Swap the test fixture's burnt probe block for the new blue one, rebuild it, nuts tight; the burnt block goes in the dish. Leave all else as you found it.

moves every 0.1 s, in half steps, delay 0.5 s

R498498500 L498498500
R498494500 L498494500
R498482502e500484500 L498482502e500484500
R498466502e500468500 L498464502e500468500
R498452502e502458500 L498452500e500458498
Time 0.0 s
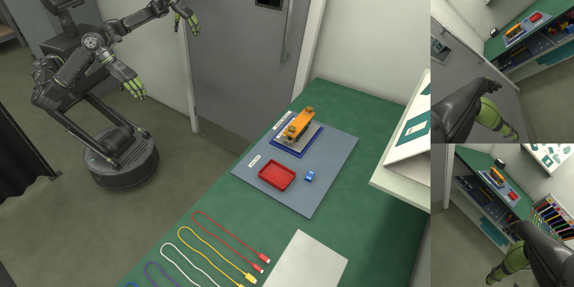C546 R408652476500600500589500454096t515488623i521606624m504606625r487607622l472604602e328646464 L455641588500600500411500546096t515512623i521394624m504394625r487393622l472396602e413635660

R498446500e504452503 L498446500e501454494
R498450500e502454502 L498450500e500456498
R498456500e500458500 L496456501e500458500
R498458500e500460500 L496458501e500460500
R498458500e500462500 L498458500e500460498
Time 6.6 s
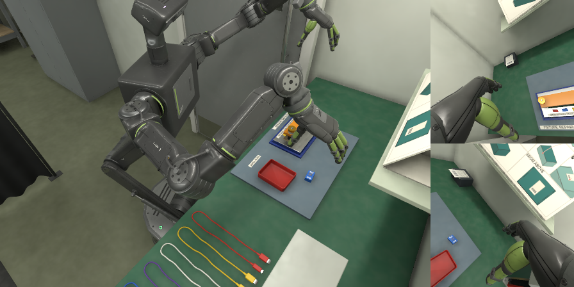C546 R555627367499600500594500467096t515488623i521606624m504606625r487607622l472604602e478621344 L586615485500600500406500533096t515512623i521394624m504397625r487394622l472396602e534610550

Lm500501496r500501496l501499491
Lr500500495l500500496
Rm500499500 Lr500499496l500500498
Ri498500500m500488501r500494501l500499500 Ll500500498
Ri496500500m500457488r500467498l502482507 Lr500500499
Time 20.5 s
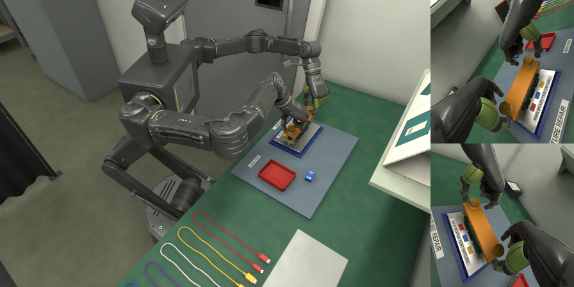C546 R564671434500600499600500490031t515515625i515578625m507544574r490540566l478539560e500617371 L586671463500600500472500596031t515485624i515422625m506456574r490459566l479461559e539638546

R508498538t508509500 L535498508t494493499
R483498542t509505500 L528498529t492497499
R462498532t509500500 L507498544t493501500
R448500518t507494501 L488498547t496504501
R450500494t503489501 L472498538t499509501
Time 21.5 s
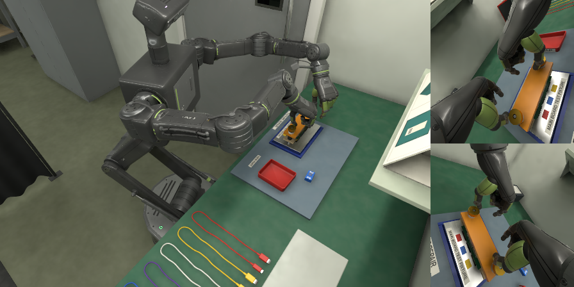C546 R569671438500600500600500490022t522524623i515578625m507544574r490540566l478539560e502617374 L591670460500600500471500596023t510477623i515422625m506456574r490459566l479461559e540639542

R537496510t498507500 L523498467t501493500
R528498527t502511501 L535498483t498491500
R508498540t506512501 L535498508t494492500
R485498544502500500500t509509501 L527498531t492495500
R462498536t511503501 L509498544t493499500
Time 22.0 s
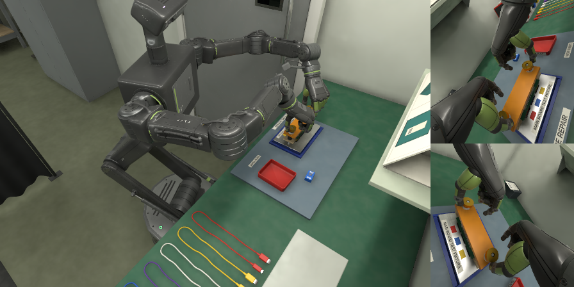C546 R569671431500600500600500490040t516506624i515578625m507544574r490540566l478539560e500618371 L584670456500600500472500596038t515492624i515422625m506456574r490459566l479461559e540638542

R448500522t511496501 L490498549t494504500
R448502498t508488502 L471500540t497510501
R459502477t501483502 L460500522t501514501
R484500463t497484501 L461498494t505512501
R508498461t494489500 L472496471t506506500
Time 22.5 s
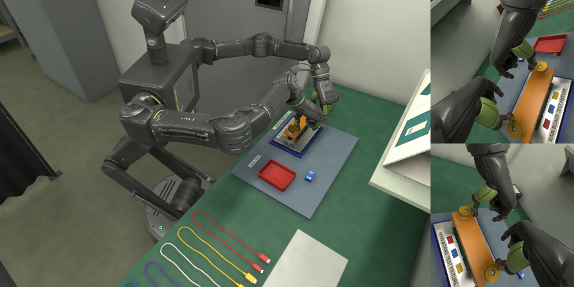C546 R575671435500600500600500490023t509523623i515578625m507544574r490540566l478539560e503618377 L592670453499600500472500596024t518478624i515422625m506456574r490459566l479461559e543638536

R530500475t494495499 L490500460t504500500
R542500491t494500500 L509500459t503497500
R539498512t496506500 L525498470t501493500
R530496527t500511500 L535498483t499491500
R508498538t506514501 L535498508t495492500
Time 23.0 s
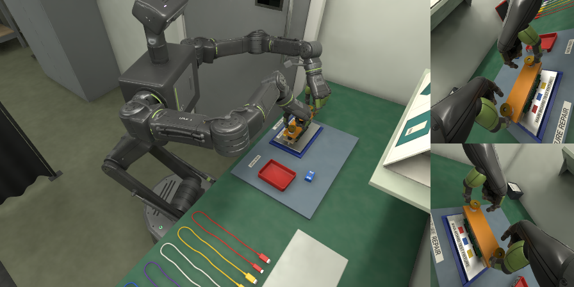C546 R566671434500600500600500490032t522514625i515578625m507544574r490540566l478539560e500617371 L586670461500600500472500596032t511486624i515422625m506456574r490459566l479461559e539639544

R485498544t510512501 L527498531t493495500
R461498538t515508501 L509498546t494499500e492494527
R447500528t517500501 L490498551t495504500
R449502504t512489502 L471498542t497509501
R459502477t503484503 L458500522t501513501
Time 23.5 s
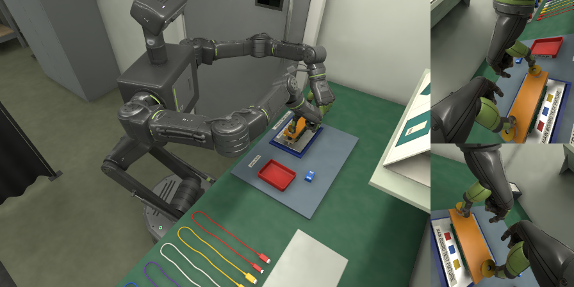C546 R575671431499600500600501490039t506507623i515578625m507544574r490540566l478539560e502618375 L588670451499600500472500596032t521486624i515422625m506456574r490459566l479461559e543639535

R486498463t499488501 L461500492t505511501
R510498461t497492501 L472498471t504505500
R532500475t495497500 L492498460t503500500
R542498493t494502500 L511498459t502498500
R538498514t497508500 L523498467t501493500
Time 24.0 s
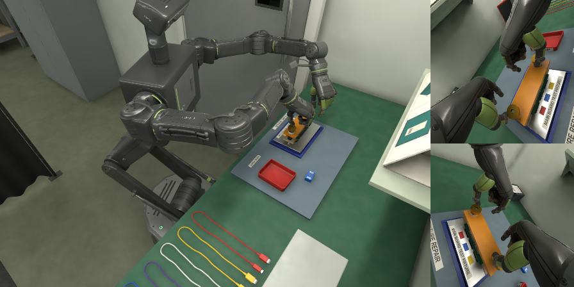C546 R567671437500600500600500491025t523521624i515578625m507544574r490540566l478539560e501617372 L589670462500600500471500596027t509481624i515422625m506456574r490459566l479461559e539638544

R527498531t502510500 L533498483t498493500
R504498541t505507500 L535500510t495495500
R481498544 L524498530t496499500
R461498530t505498500 L505498543t497501500
R449498514t503493501 L486498546t498505501
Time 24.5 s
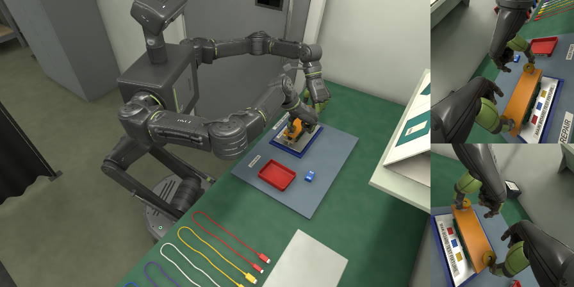C546 R571671430499600500600501490040t513506624i515578625m507544574r490540566l478539560e501618371 L585670454499600500472500596037t518491624i515422625m506456574r490459566l479461559e541638540

R447498489t499490501 L465498539t501507501
R454498472t497491501 L456496523t503506501
R474498475t497494500 L470498509t503503500
Rt498499500 Lt502501500
R500500502t498501500 Lt501499500
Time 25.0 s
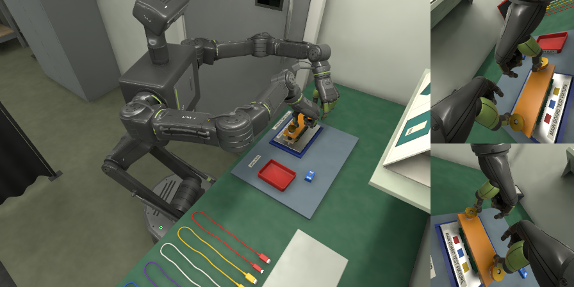C546 R573671437500600500600500490021t518525623i515578625m507544574r490540566l478539560e503617377 L593670456500600500472500596024t513478624i515422625m506456574r490459566l479461559e542638538

Rt499502500
hold
Rt500501500 L496496499
R494496499t500505500i500495500 L498496502t500494500i500505500
R490498500 L499496506
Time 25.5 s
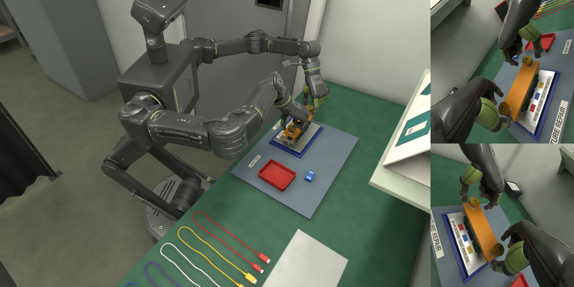C546 R564671434500600500600500490033t516513625i515578625m507544574r490540566l478539560e500616371 L586670462500600500472500596032t515486625i515422625m506456574r490459566l479461559e539639546

R490498500t500505500i500495500 L499498508
Rt500505500i500495500 Lt500495500i500505500
Ri500495500 Lt500495500
Rt500504500i500495500 Lt500495500i500504500
Rt500505500i500495500 Lt500495500i500504500
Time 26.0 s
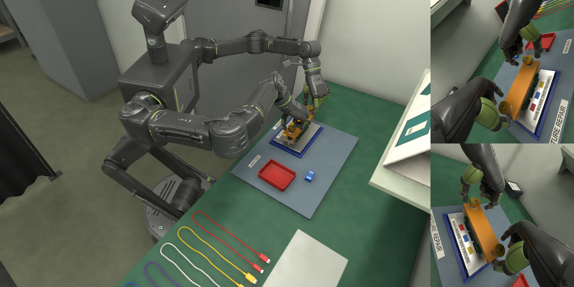C546 R564671435500600500600500490028t515517625i515576625m507544574r490540566l478539560e500616371 L586670463500600500472500596027t515482625i515424625m506456574r490459566l479461559e538639546

Rt500505500i500495500 Lt500495500i500504500
Rt500505500i500497500 Lt500499500i500504500
Rt500503499i500497499 Lt500497499i500502500
Rt500507498i501492498m500500498r500500498l501501499 Lt500492498i500506499m500500499r500500499l500499499
Rt500511497i501488497m500500497r500500497l501500497 Lt501488496i501510497m500500497r500500497l501499498
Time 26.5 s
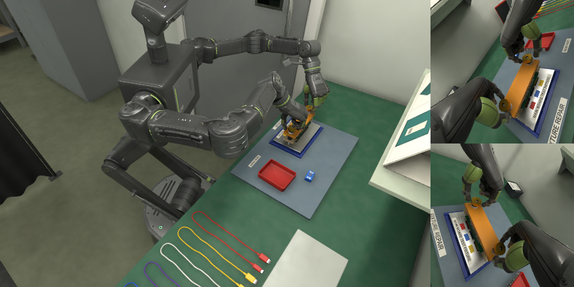C546 R563671435500600500600500490018t515523625i515568626m507544574r490540566l478539560e500616370 L586670464500600500472500596017t515475625i515430625m506456574r490459566l479461559e538639547

Rt500511497m500500497 Lt501487497i501511497l501499497
Rt500512497i502488497m500500497r500500497l501500497 Lt501487497i502512497m500500497r500500497
Rm500500497r500500497l501500497 Lm500500497r500500497l500500498
Rm500500497 Lm500500497l500500498
Rm500500497r500500497l500500498 Lt501489498i501509498m500500497r500500497l500500498
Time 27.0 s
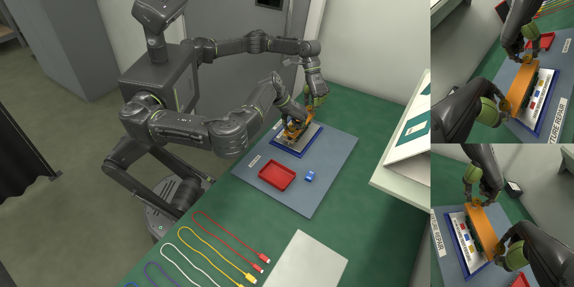C546 R563671435500600500600500490015t516526625i515567626m507544574r490540566l479539559e500616370 L586670464500600500472500596014t515474625i515432626m506457574r490459566l479461559e538639547

Lt500492499i500506499m500500497l500499498
Rm500500497r500501497l500500498 Lt500494499i500505499m500500497r500499497
R498500498 L498498498m500499498r500499499
Rm500500497l500501498 L499498496
Rr499501498 Lt500493498m500500501
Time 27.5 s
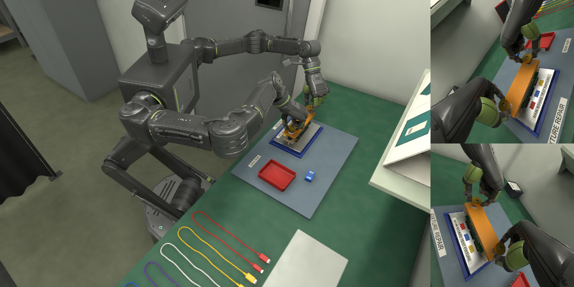C546 R563671435500600500600500490013t515527624i515566626m507544569r490540561l480539555e500616370 L586670464500600500472500596013t515473624i516433625m507456569r490459561l479460555e538639547

Lt500492498
Rm500501499r499501499l500501499 Lt501490498i501506499
Lt501489497i501508498m500500499r500499499l500500499
Lt501487497i501509498m500499498r500499498l500499499
Rr500502499l500501500 Li501510497l500499498
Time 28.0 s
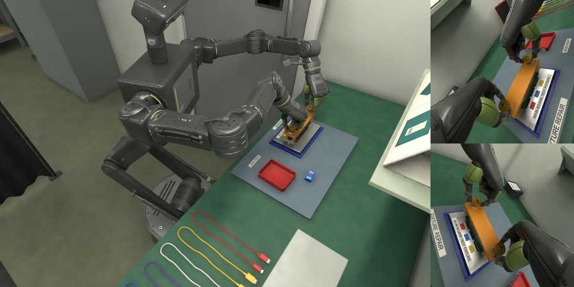C546 R563671435500600500600500490013t515527624i515566626m507544564r491541558l479540552e500616370 L586670464500600500472500596014t515474625i515433625m507456565r490459559l478459553e538639546

Lt500486496m500499498r500499498
Li501510497
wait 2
R498494498 L498494498e500492502
R498490498 L498488498
R498482500 L498482498
R498478498 L498478498
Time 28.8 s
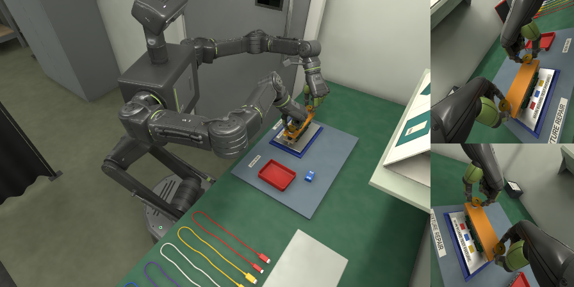C546 R563671435500600500600500490014t515527624i515566626m507545563r490543556l478542551e500616370 L586670464500600500472500596014t515473624i515434625m507455564r490457556l478458551e538639546

R503476494500498500500 L501472492500498498500
R514474488500496500500 L508470485500496498500
R539474472500492498500 L525476470500492500500
R562478457500486498500 L542480454500486500500t501491498i501508498m500500499
R575488447500484500500 L550488443500484500500t501490498i501509498
